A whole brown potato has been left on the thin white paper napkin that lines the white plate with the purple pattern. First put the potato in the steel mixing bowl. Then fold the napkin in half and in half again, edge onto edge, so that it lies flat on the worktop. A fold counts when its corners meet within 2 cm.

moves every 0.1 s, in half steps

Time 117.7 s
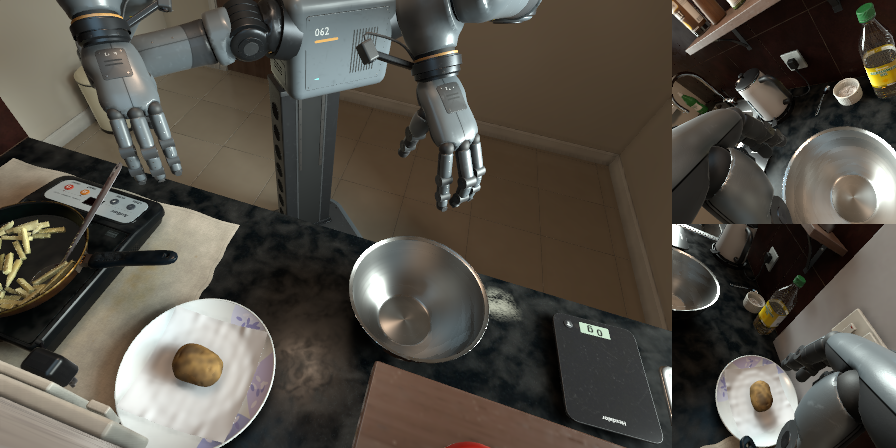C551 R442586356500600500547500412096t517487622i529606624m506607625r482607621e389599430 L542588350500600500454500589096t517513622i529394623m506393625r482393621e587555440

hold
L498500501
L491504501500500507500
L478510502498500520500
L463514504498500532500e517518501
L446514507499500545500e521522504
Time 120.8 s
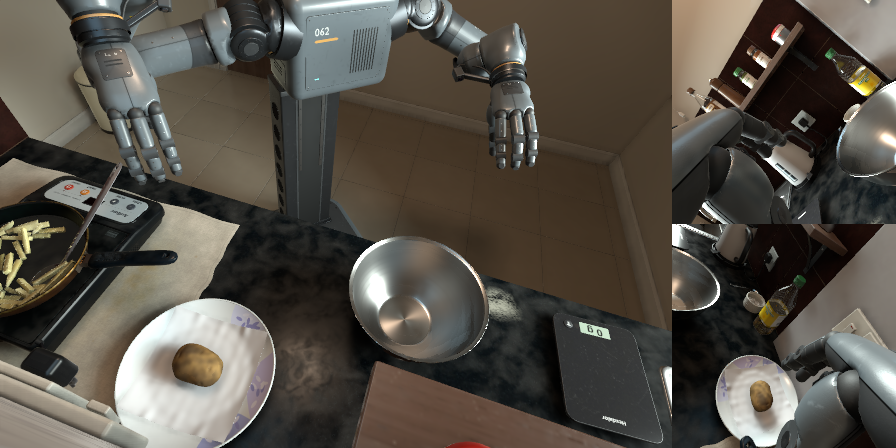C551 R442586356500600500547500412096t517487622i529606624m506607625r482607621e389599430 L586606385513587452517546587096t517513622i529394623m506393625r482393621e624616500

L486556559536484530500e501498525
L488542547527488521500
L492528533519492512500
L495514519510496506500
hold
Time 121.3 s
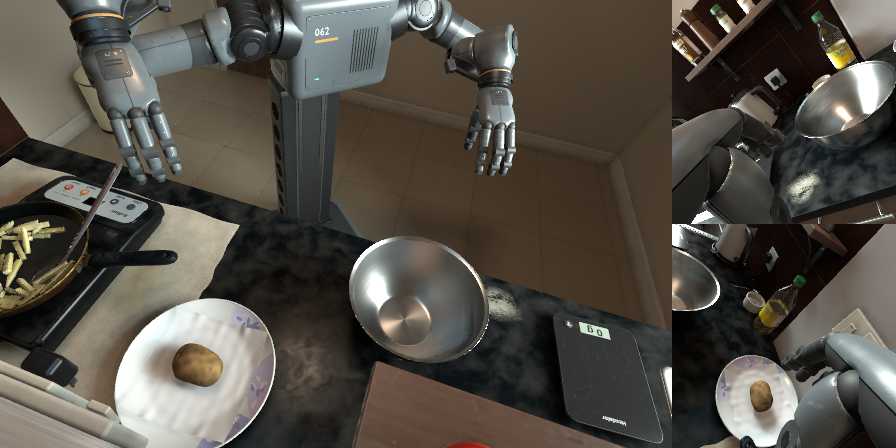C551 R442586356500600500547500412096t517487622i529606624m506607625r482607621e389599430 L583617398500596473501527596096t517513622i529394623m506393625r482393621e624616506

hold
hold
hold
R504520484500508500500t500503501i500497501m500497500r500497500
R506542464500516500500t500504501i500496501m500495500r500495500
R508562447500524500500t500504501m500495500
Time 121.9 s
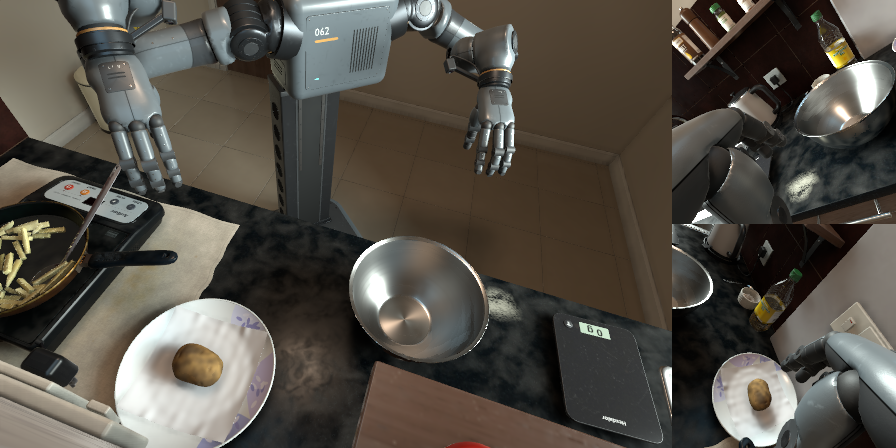C551 R442590352500600500541500409096t517489623i529603624m506605625r482604621e389599430 L583616398500596474501526596096t517513622i529394623m506393625r482393621e624616506

R511574436500528500500t500504501i500496500m500496500r500496500
R513580432498530501500t500505501i500497500m500499500 L500500500501500502500
R513582432498532501500t500502500i500499500m500498500 L500500500
R513582432498532501500m500499500e505464481
R514582429497532499500t500499500e510452473
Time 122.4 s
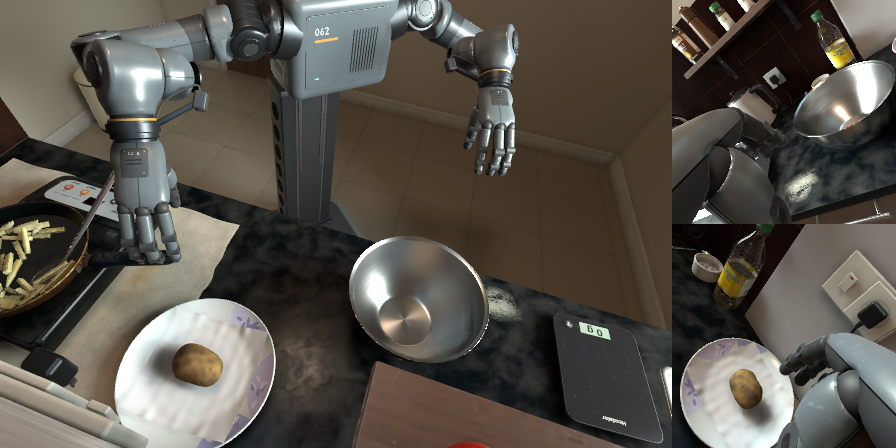C551 R446611334500600501514501401090t517494623i528600625m506601625r483600621e390592427 L583616398499597474501526597096t517513622i529394623m506393625r482393621e624616506

R516582430497530499500e515442466
R516578432497528499500e527422456
R512560446497524499500e530422461
R507542461497518499500e525452469
R502534468497516499500e515514470
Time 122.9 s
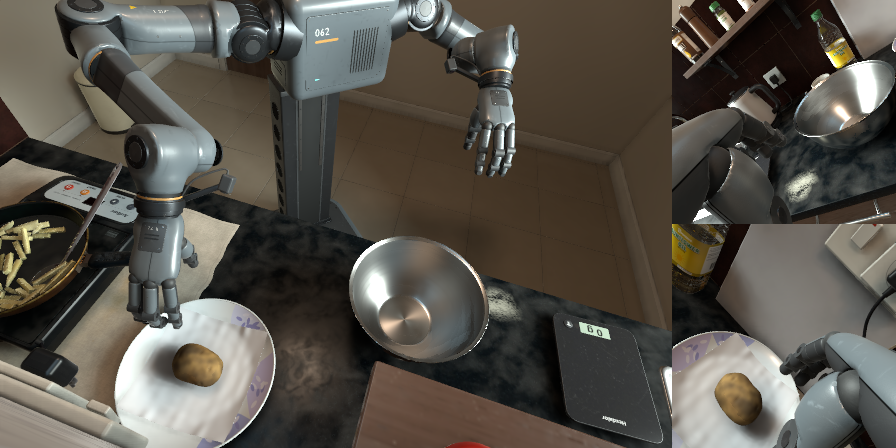C551 R449630318500600501490501400090t517494624i528600625m506600625r483600621e396575417 L583617397499597474501526597096t517513622i529394623m506393625r482393621e624616505

R502532468497514499500e513554467
R506548459500518500500
R509564445500524500500
R513568443500524500500
R512554453498520501500
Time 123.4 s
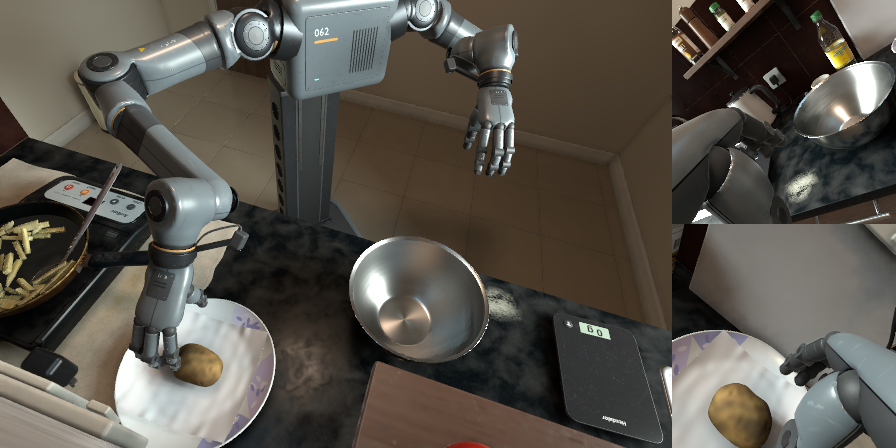C551 R450644306501600501472501404090t517494624i528600625m506600625r483600621e404596405 L583616397499597474501526597096t517513622i529394623m506393625r482393621e624616505

R505532474498514501500
R500512493
hold
R500498500
hold
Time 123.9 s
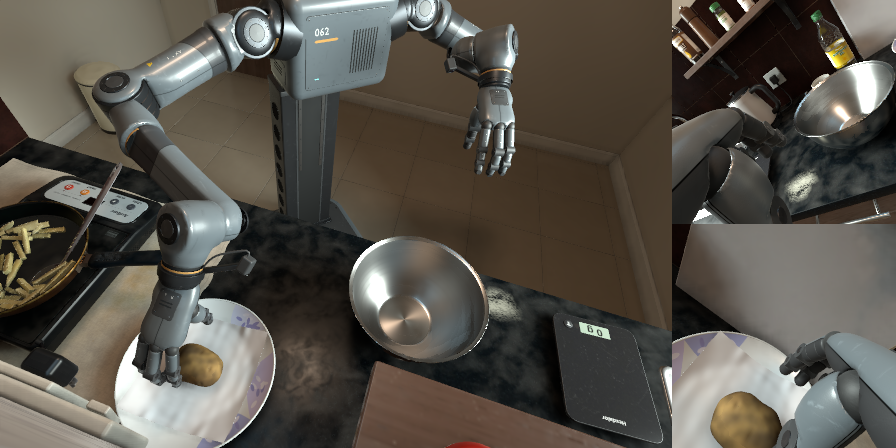C551 R451648303500600500466500406090t517494624i528600625m506600625r483600621e408601402 L583616398499597474501526597096t517513622i529394623m506393625r482393621e624616505

hold
R500524500500498500500t500505500i499494500m500495500r500495500
R502546499
R502560499500498500500m500495500
R502560496500496500500t500503500i500497500m500496500r500496500
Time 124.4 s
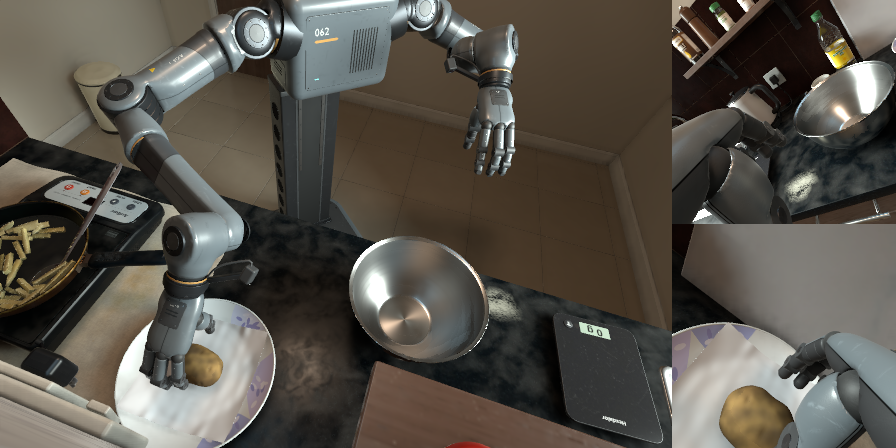C551 R451656302500600500467500406080t517498624i528594625m506596625r483596621e409604402 L583616398499597474501526597096t517513622i529394623m506393625r482393621e624616505

R503558498500496500500t500506501i500496501m500498500
R502546499t500501500i500499500m500498500r500498500
R501528502t500505500i500497500
R500508500t500510500i500494500m500496500
Rt500499500i500499500m500499500
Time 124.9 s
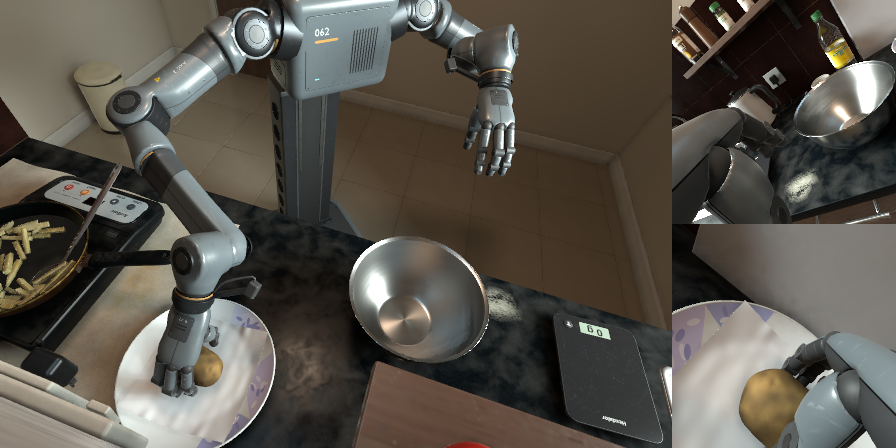C551 R452666302500600500469500405070t517505624i527590625m506593625r483593621e410609402 L583617398499597474501526597096t517513622i529394623m506393625r482393621e624616505

Ri500503500
Rm500502500
Rt500497499
Rt500501499i500496500m500495500r500495500
Rt500502500i500496500m500495500
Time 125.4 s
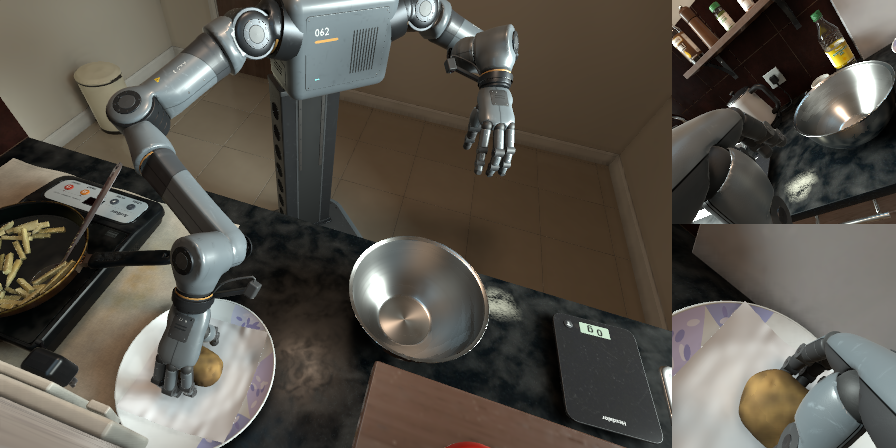C551 R452666302500600500469500405074t517502624i528592625m506592625r483592621e410609402 L583617398499597474501526597096t517513622i529394623m506393625r482393621e624616505

Rt500505500m500495500
Rt500505500i500496500m500495500r500495500
Ri500496500m500495500r500495500
Rt500504500i500496500m500499500r500495500
Rt499504500i500496500m500502500r500495500
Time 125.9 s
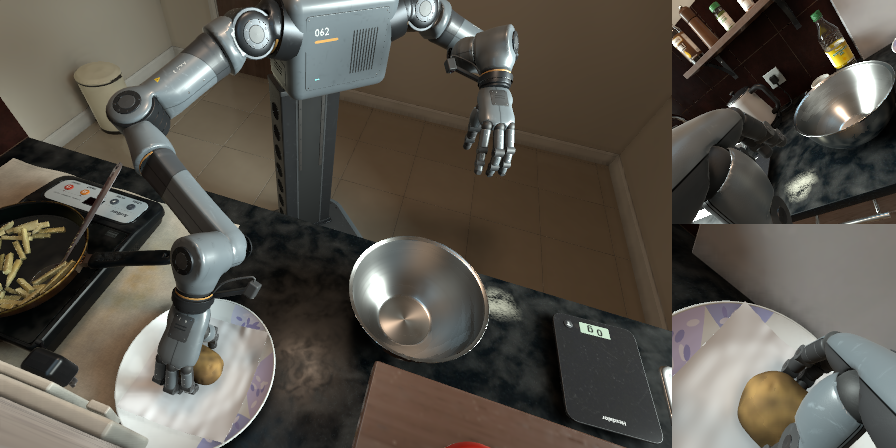C551 R452666302500600500469500405061t517507624i527585625m506585625r484584621e410609402 L583617398499597474501526597096t517513622i529394623m506393625r482393621e624616505

Rt499504500i500496500r500495500
Rt500499500i500496500r500499500
Rt500499500i500501500
Rt500510500i500496500m500497500r500499500
Rt501522498i499491499m500494499r500498500
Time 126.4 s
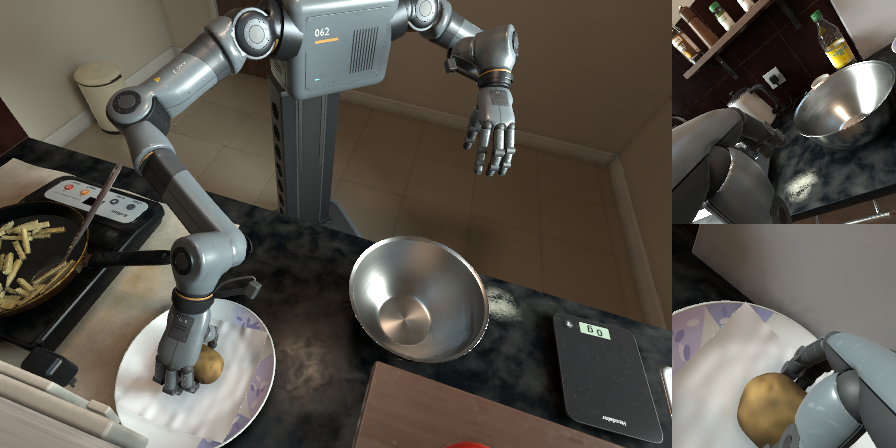C551 R452666302500600500469500405061t517508624i527583625m506587625r484583621e410609402 L583617398499597474501526597096t517513622i529394623m506393625r482393621e624616505

Rt502529496i499485498m500491499r500496500
Rt502526496
R500486500t502527495i499483498m500492499
R500460500r500495499
R505436501500496500500e491466496
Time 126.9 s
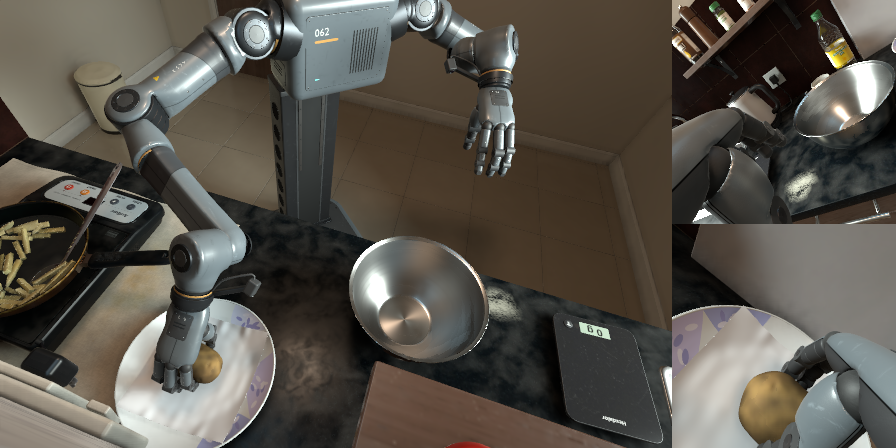C551 R452662302500600500469500405055t517511624i527581625m506584624r484583621e410608402 L583617397499597474501526597096t517513622i529394623m506393625r482393621e624616505

R517422506500492500500i499484498
R532414511500486500500 L501500502
R547414516500480500500
R558416519500476500500
R567422523500474500500
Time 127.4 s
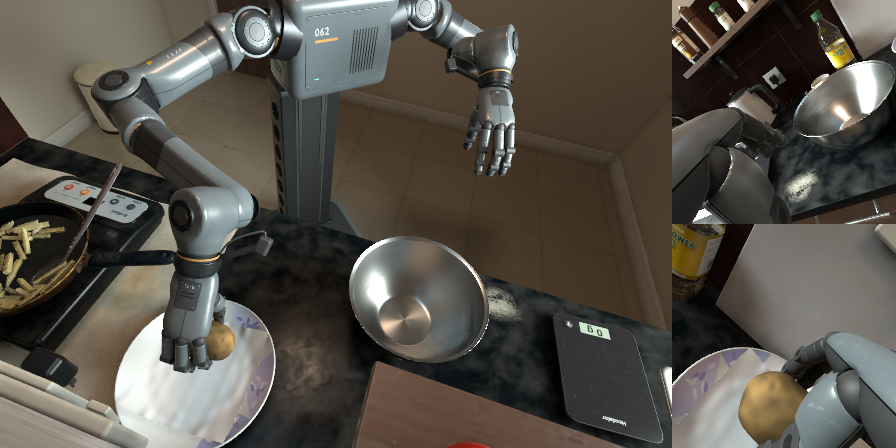C551 R462641305500600500483500401055t517511624i527581625m506584624r484583621e408599401 L583617397499597474501526597096t517513622i529394623m506393625r482393621e624616505

R575434525500474500500
R584448527500476500500
R590466530502474499500
R596478532502470499500e530502475
R598488532500470500500
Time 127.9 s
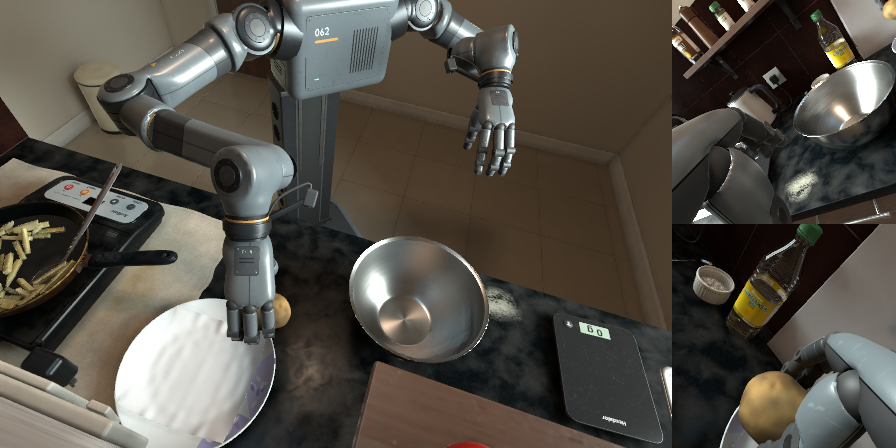C551 R485628313500600500509500400055t517511624i527581625m506584624r484583621e414598396 L583617398499597474501526597096t517513622i529394623m506393625r482393621e624616505

R598496532500474500500
R599500534500476500500
R599500534499476498500
R599500534499476498500
R599498534502476499500
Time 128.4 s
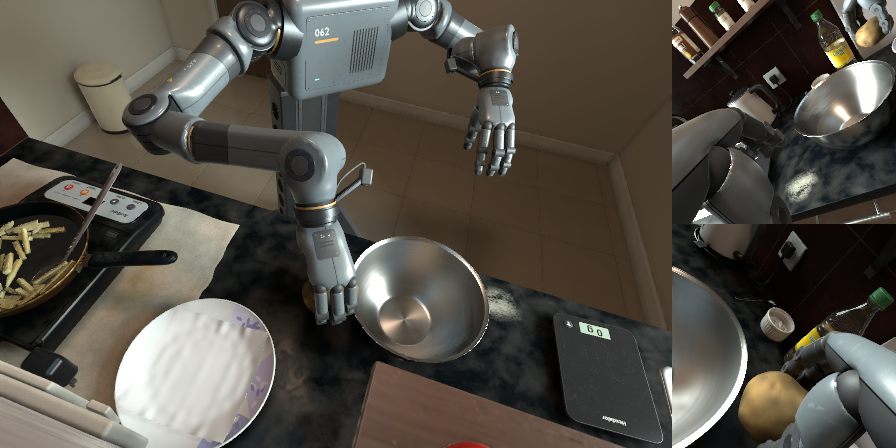C551 R512628321500600500532500405055t517511624i527581625m506584624r484583621e427603389 L583617397499597474501526597096t517513622i529394623m506393625r482393621e624616505

R599500534502476499500
R601500533499476498500
R594502533499474498500e557504482
R585504529500470500500e550500486
R574516523500474500500e546506491
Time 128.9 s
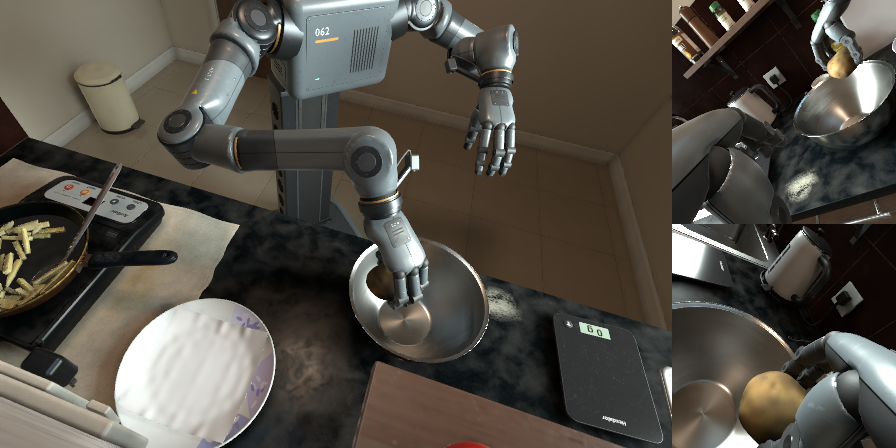C551 R538629330500600500555500416055t517511624i527581625m506584624r484583621e443605383 L583617398499597474501526597096t517513622i529394623m506393625r482393621e624616505

R565532519e544514495
R549544513499496498500
R528546504
R510536501
hold
